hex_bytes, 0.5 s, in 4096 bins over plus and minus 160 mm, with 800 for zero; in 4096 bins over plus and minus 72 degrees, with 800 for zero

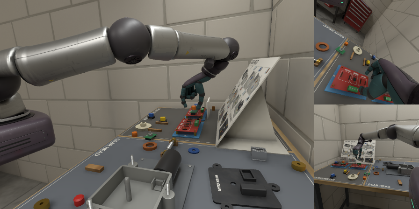R 128 160 665, -3 100 7, -84 -6 54, 24, tips 16 19 124, 15 74 125, 6 44 73, -10 41 64, -22 40 58. Camera 263, -1 22 98, 100 7 0

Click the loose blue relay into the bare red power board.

5F5AA0791819805C3EBF28008008008008008008008008008007F481480380080E
